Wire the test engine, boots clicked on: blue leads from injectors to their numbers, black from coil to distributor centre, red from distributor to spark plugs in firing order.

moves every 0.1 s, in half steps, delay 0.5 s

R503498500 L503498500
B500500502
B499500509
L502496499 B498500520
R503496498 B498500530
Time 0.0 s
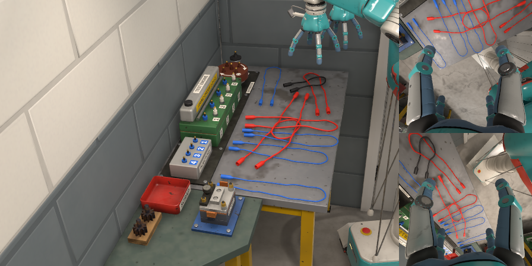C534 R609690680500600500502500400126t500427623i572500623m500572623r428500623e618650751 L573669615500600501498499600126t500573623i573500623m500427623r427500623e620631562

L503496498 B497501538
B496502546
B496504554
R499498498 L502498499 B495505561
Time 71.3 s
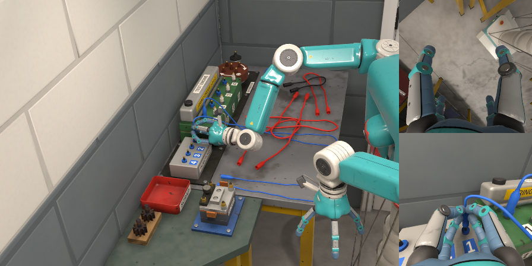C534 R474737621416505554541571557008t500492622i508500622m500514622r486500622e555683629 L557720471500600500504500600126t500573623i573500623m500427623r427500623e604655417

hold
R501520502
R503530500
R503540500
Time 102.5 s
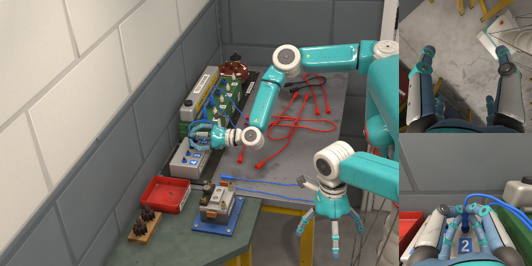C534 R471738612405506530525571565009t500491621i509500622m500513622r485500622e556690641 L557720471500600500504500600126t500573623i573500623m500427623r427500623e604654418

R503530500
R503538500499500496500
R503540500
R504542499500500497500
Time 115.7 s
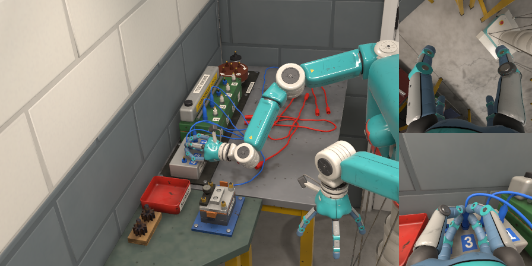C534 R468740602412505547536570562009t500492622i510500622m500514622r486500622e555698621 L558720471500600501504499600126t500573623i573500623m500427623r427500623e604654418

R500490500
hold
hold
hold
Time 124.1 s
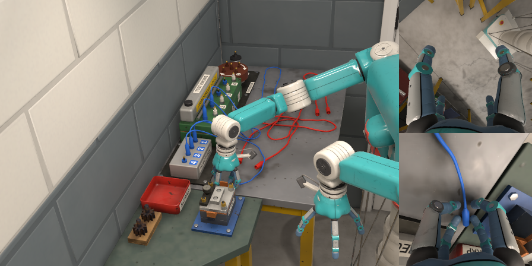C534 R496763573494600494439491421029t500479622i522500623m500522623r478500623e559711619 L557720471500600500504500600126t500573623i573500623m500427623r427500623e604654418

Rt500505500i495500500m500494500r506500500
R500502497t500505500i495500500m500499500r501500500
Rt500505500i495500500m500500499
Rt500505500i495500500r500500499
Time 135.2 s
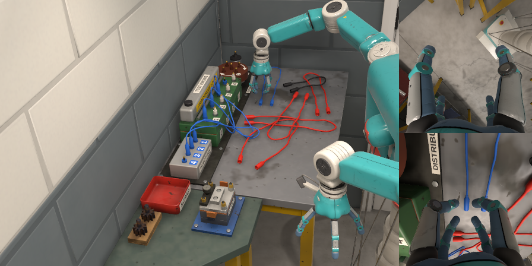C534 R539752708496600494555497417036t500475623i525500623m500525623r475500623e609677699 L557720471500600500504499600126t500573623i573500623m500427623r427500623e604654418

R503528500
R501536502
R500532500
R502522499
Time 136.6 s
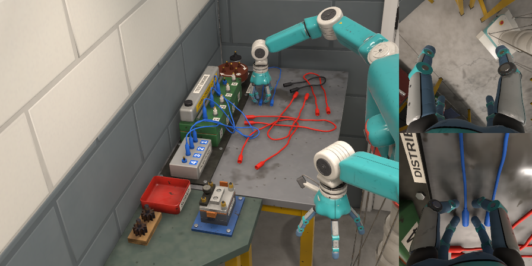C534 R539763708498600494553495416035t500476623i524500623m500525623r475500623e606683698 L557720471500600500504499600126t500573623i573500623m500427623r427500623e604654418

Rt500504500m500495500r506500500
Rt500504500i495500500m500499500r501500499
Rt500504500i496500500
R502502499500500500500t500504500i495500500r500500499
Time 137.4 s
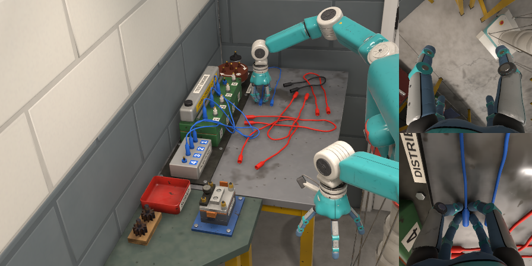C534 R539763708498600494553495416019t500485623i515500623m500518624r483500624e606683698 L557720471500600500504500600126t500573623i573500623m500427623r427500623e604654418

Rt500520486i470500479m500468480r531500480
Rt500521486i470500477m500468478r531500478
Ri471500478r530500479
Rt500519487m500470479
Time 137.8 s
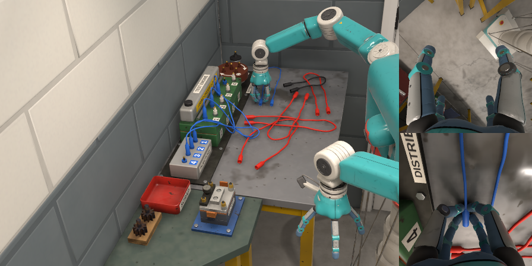C534 R539763708498600494553496415016t500489624i513500623m500519624r483500623e606683698 L557720471500600500504500600126t500573623i573500623m500427623r427500623e604654418

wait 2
R502486499
R502468499502498503500
R494448499507488512500
R490434497513478523500
R485432496519470531500
R479434496523464537500
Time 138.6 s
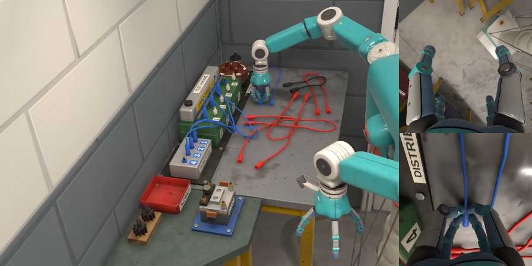C534 R539763708498600494553496416011t500491622i510500622m500515623r486500622e606683698 L557720471500600500504500600126t500573623i573500623m500427623r427500623e604654418

R474440495529462538500
R474444495532460539500
R474450495536460538500
R475452497541464537500
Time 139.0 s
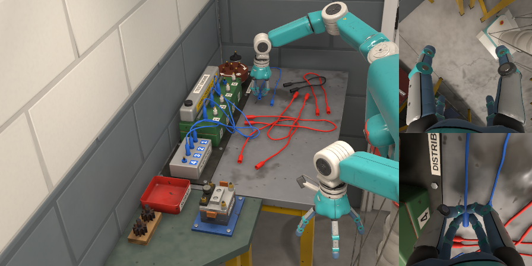C534 R537754708490599498560505420011t500491622i510500622m500515623r486500622e611678699 L557720471500600500504500600126t500573623i573500623m500427623r427500623e604654418

R472454496545466536500
R470456497549468535500
R469458496551470534500
R469458496551472531500
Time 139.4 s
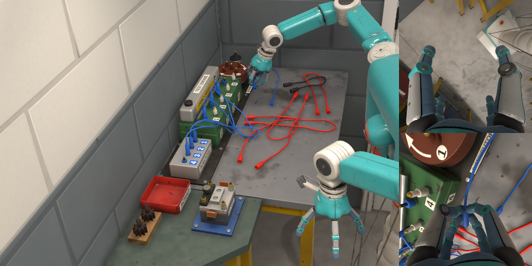C534 R531740707461591512574539445011t500491622i510500622m500515623r486500622e621671700 L557720471500600500504500600126t500573623i573500623m500427623r427500623e604654418

R465456497556476530500
R459456496557480529500
R455458494557484529500
R451462495556488528500
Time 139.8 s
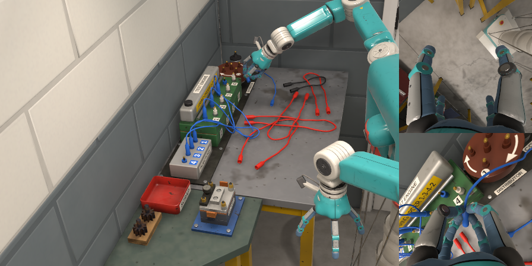C534 R524730707434570526569571483010t500491622i510500622m500515623r486500622e627668700 L557720471500600500504500600126t500573623i573500623m500427623r427500623e604654418

R449482496551490524500e452538499
R455506497542494519500
R471518495528498514500
R492524499516500508500
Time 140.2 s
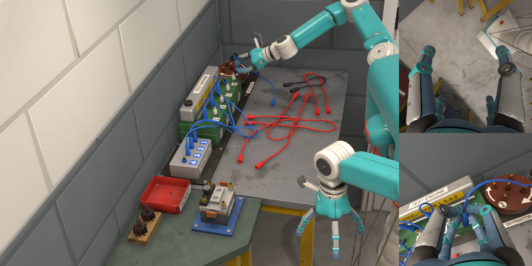C534 R516721706416541535551582526010t500491622i510500622m500515623r486500622e626670701 L557720471500600500504500600126t500573623i573500623m500427623r427500623e604654418

R501514502508500504500
hold
hold
hold
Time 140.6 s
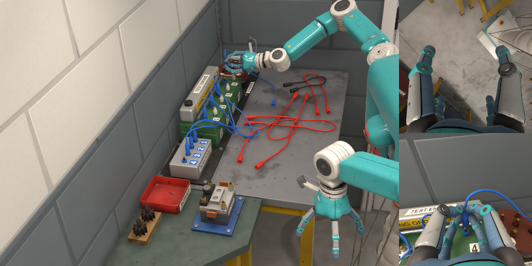C534 R505717705408512538534574558010t500491622i510500622m500515623r486500622e617678701 L557720471500600500504500600126t500573623i573500623m500427623r427500623e604654418

R500504500499500498500
R500512500496500498500
R500518500
R500518500
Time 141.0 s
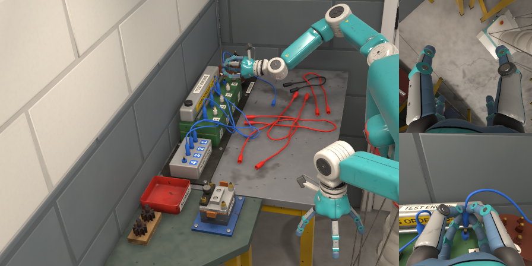C534 R504721705408506539531570564010t500491622i510500622m500515623r486500622e614682700 L557720471500600500504500600126t500573623i573500623m500427623r427500623e604654418

R500516500
R503514500
R503514500
R502520499
R502518499
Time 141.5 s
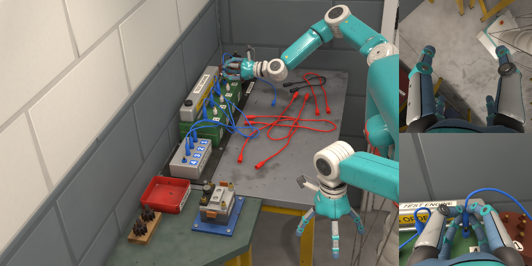C534 R504723705408507539532571562010t500491622i510500622m500515623r486500622e613683700 L557720471500600500504500600126t500573623i573500623m500427623r427500623e604654418

hold
hold
R502522499
R503532500
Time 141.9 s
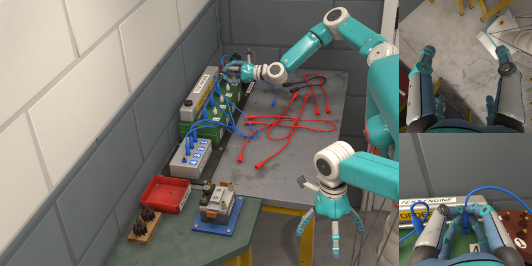C534 R504726705408506539532571563010t500491622i509500622m500515623r486500622e612685700 L557720471500600501504499600126t500573623i573500623m500427623r427500623e604654418

R503542500
R503550500
R503544500500498497500
R503540500500498500500
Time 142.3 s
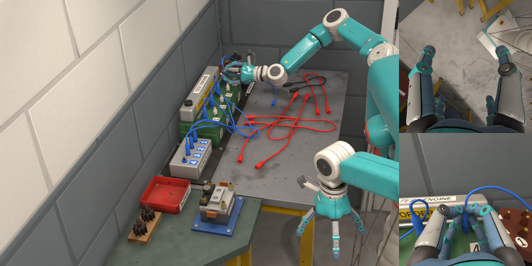C534 R504727705408506539531571563010t500491622i509500622m500515623r486500622e612686700 L557720471500600501504499600126t500573623i573500623m500427623r427500623e604654418

R500522500496500495500
R500500500494500489500
R500494500
R500490500
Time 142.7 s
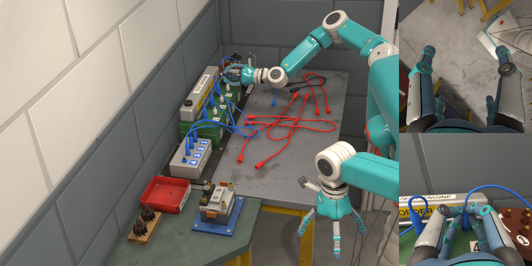C534 R504729705408503539530571564010t500491622i509500622m500514622r486500622e611688700 L558720470500600501504499600126t500573623i573500623m500427623r427500623e604654418

hold
hold
Rt500515490i476500483m500473482r527500482
Rt500503496i491500493m500486492r513500492
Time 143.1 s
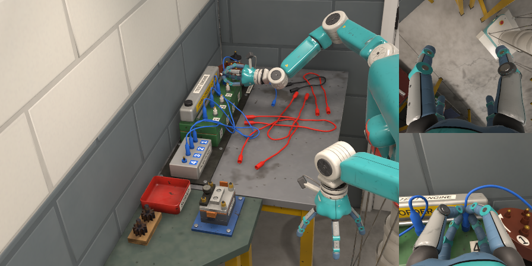C534 R504729705408503539530571563010t500491621i509500622m500515623r486500622e612687700 L557720471500600501504499600126t500573623i573500623m500427623r427500623e604654418

Rt500489501i509500500m500503499r496500499
R504490499t500484502i516500501m500510500r490500500
R515488494t500483502i517500502m500510500r489500500
R529488488t500491502m500509501r491500501
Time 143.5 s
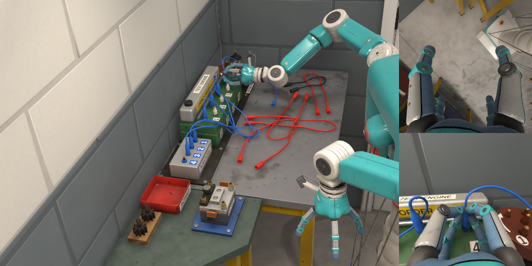C534 R504728705408505539531571563009t500492621i509500621m500515623r486500623e612686700 L557720471500600500504500600126t500573623i573500623m500427623r427500623e604654418

R548482481t500498501i505500501m500504501r496500501
R566472475499500498500t500501500m500501500
R576472475484500492500i499500500m500499500r501500500
R577480479466502485500i499500500
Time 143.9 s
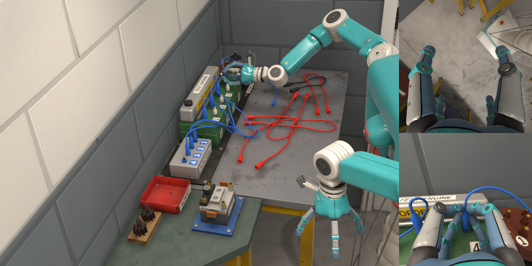C534 R504727705408505539530571563022t500483622i514500621m500518622r482500622e613686700 L557720471500600500504500600126t500573623i573500623m500427623r427500623e604654418

R568494491453506481500
R558506501445510477500
R550514507443514475500
R544516509442516474500
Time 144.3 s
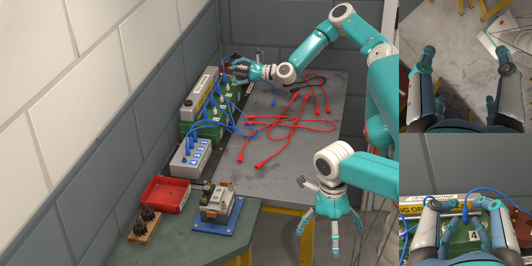C534 R514723701408506539531572563037t500475623i526500623m500526623r474500623e619680701 L557720471500600500504500600126t500573623i573500623m500427623r427500623e604654418

R538518511444520472500
R537518512445524471500
R534522512447528470500
R531524511450530470500
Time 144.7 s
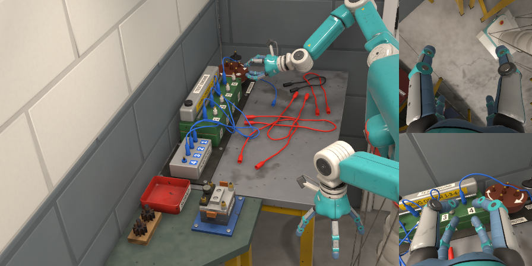C534 R529723698412530537544583536036t500475623i525500623m500525623r475500623e632667700 L557720471500600500504500600126t500573623i573500623m500427623r427500623e604654418

R528526511451534469500
R528528511453538465500
R529532508455540464500
R526536508458540461500
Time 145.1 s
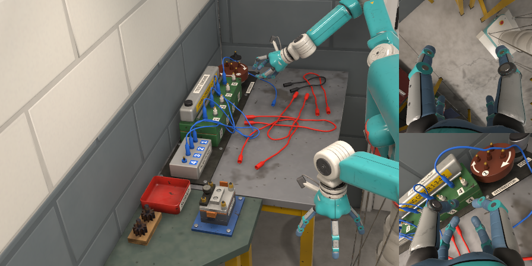C534 R538728700426561529562578493036t500475623i525500623m500525623r475500623e639660698 L557720471500600500504500600126t500573623i573500623m500427623r427500623e604654418

R523540507463540461500
R520544507468542461500
R518548507475540464500
R514550505480534467500
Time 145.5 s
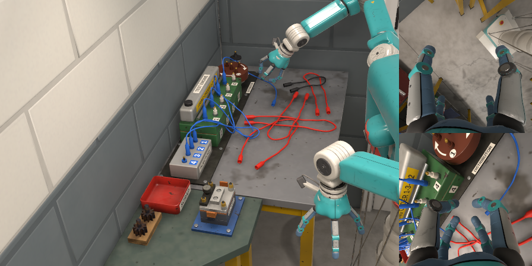C534 R544734703449584518570553452036t500475623i525500623m500525623r475500623e638660698 L557720471500600500504500600126t500573623i573500623m500427623r427500623e604654418

R507542502487524477500e458528501
R504530502494514485500
R501514502
R503506500499502498500
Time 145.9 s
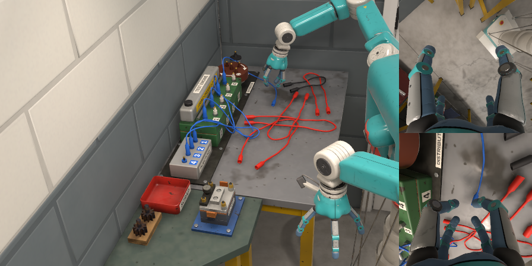C534 R550744705479598503560515421036t500475623i525500623m500525623r475500623e630667700 L557720471500600500504500600126t500573623i573500623m500427623r427500623e604654418

hold
hold
R500512500
R500528500
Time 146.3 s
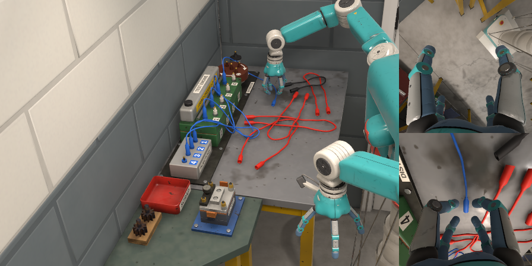C534 R552753705497600494545496411036t500475623i525500623m500525623r475500623e621674701 L557720471500600500504500600126t500573623i573500623m500427623r427500623e604654418

R500536500
R499534498
R502524499
R502512499
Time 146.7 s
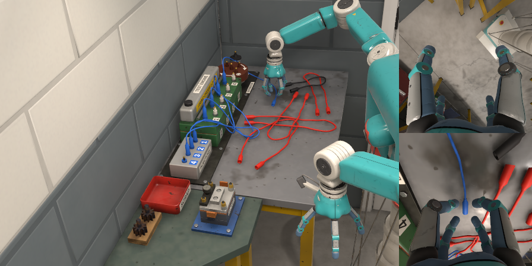C534 R552754705498600493544495410036t500475623i525500623m500525623r475500623e621675701 L557720471500600500504500600126t500573623i573500623m500427623r427500623e604654418

hold
R502500499
hold
hold
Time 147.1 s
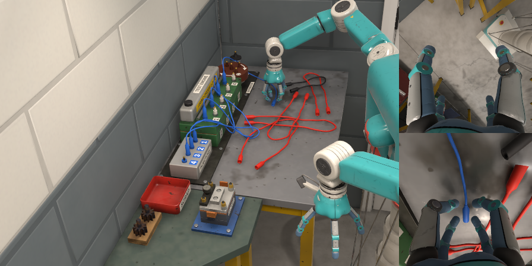C534 R552761705498600494544495410036t500475623i525500623m500525623r475500623e619678701 L557720471500600500504500600126t500573623i573500623m500427623r427500623e604654418

Rt500504500i496500500m500495500r505500500
R502500499500500500500
Ri496500500m500495500r505500500
Rt500504500i496500500m500495500r505500500
Ri496500500m500495500r505500500
Rt500504501i496500501m500495500r505500500
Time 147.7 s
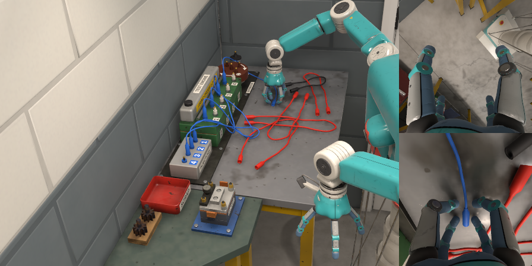C534 R552763705498600494544495410035t500476623i525500623m500525623r475500623e618679701 L557720471500600500504500600126t500573623i573500623m500427623r427500623e604654418

Rt500504501i496500501m500494500r505500500
Rt500504500i496500500m500500499r500500499
Rt500505500i494500500m500500499r500500499
Rt500505500i494500500
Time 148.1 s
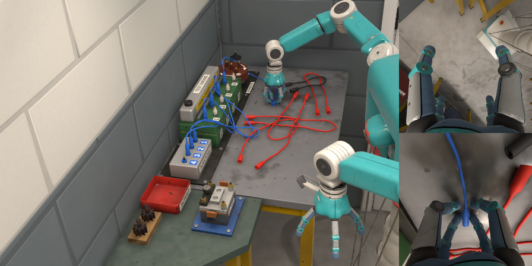C534 R552763705498600494544496410025t500481623i520500623m500519623r481500623e618679701 L557720471500600500504500600126t500573623i573500623m500427623r427500623e604654418

Rt500505500i495500500
Rt500501499i499500499m500498499r502500499
Rt500509495i486500493m500485494r515500494
Rt500517489i475500483m500474485r526500485
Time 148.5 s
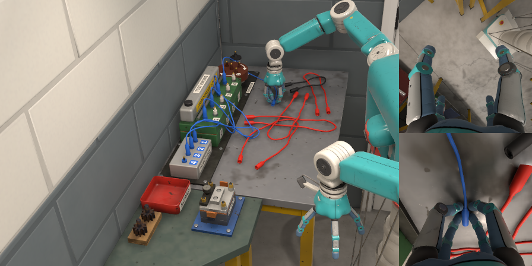C534 R552763705498600494544496410018t500485623i516500623m500517624r482500624e618678701 L557720471500600500504500600126t500573623i573500623m500427623r427500623e604654418

R500500500t500522485i469500477m500468478r531500479
Rt500521486m500470479
hold
hold
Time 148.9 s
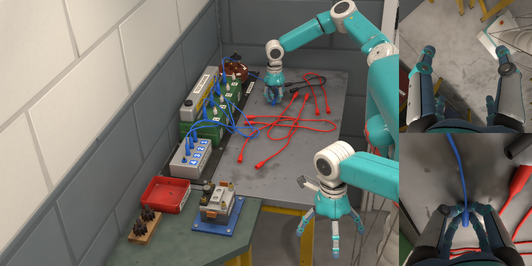C534 R552763705498600494544496410016t500488623i513500623m500518623r482500623e618678701 L557720471500600500504500600126t500573623i573500623m500427623r427500623e604654418

R500486500
R500468500501498502500
R499440498501496504500
R499420496503492508500
R496406491506486511500
R490400487508482514500
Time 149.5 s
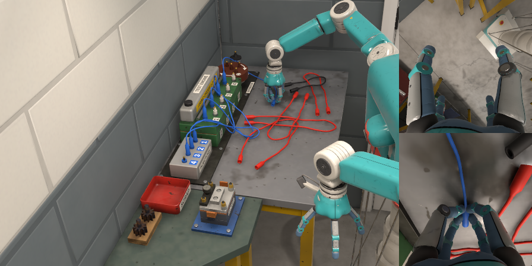C534 R552763705498600494544495410010t500491622i510500622m500515622r486500622e618679701 L557720471500600500504500600126t500573623i573500623m500427623r427500623e604654418

R487400482509480516500
R484404479511478517500
R479406476512474519500
R477408473513474520500
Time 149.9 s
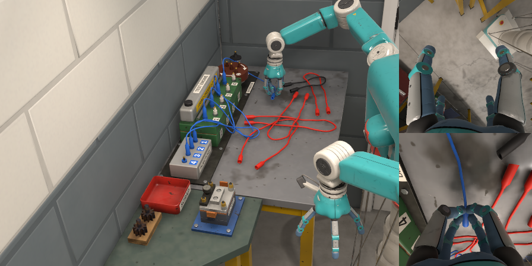C534 R552752704495600495547498412007t500494621i508500622m500514622r486500622e622674701 L557720471500600500504500600126t500573623i573500623m500427623r427500623e604654418

R476412468515474519500
R473414465517474519500
R471418462517474519500
R470420460519476518500
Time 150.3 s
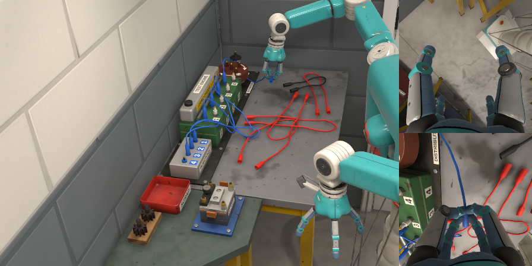C534 R549731701484599501559510420007t500494621i508500622m500514622r486500622e629666700 L557720471500600500504500600126t500573623i573500623m500427623r427500623e604654418

R469420456518478517500
R465420451519478515500
R464424447518480514500
R466428443517482512500
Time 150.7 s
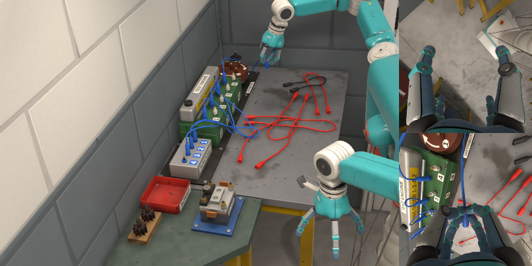C534 R543712694469595507571528435007t500494621i508500622m500514622r486500622e631663699 L557720471500600500504500600126t500573623i573500623m500427623r427500623e604654418

R468436439514486512500e444498490
R472446441512490509500
R481462455506492505500
R487478470504496502500
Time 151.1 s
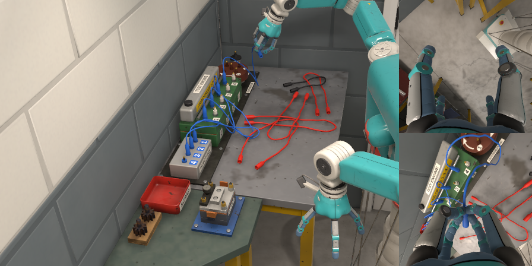C534 R535694685455588514576546454006t500494620i507500621m500514622r486500622e627663699 L557720471500600500504500600126t500573623i573500623m500427623r427500623e604654418

R496488485
hold
hold
hold
